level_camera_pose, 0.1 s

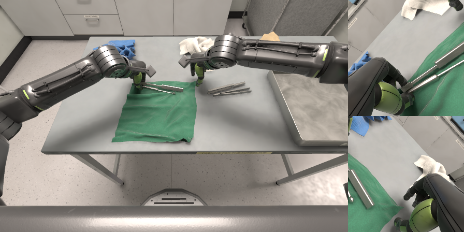R 82 467 459, -2 100 1, -27 -2 96, 24, tips 15 20 124, 15 74 126, 7 44 75, -10 40 66, -21 39 59. L -125 491 446, 0 100 0, -25 0 -97, 0, tips 16 -36 123, 16 -57 125, 7 -45 64, -10 -42 57, -22 -41 52. Base. Head 0 58. Camera 1325, 0 85 53, 100 0 0
R521617365498600501473498596024t500500500i500500500m500500500r500500500l500500500 L469623361500600500475500403000t500500500i500500500m500500500r500500500l500500500 B500500500 E500500

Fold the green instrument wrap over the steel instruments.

R518615364491600501480498598024r500500499 Lt500496499i501504499r501501500
